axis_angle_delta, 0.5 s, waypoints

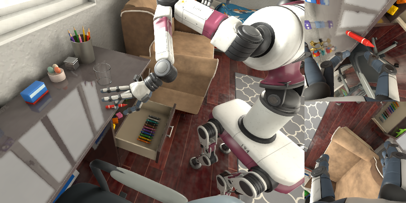R 520 76 702, 0 0 -100, 0 100 0, 126, tips 0 -75 145, 23 74 147, 0 74 147, -23 74 147. L 263 689 412, 9 76 -65, -12 -63 -76, 34, tips 0 31 145, 23 -103 129, 0 -20 147, -23 -101 131. Camera -183 797 905, 62 -35 -70, -43 -90 6

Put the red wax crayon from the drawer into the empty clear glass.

right position: 0.0 0.0 0.0
left position: 1.5 -1.3 -1.5; rotation: 0.98 -0.13 0.11 20.7; gripper: 0.7; thumb: 0.0 -1.8 -0.4; index: 0.0 0.2 0.1; middle: 0.0 1.8 -0.6; ring: 0.0 0.0 -0.1
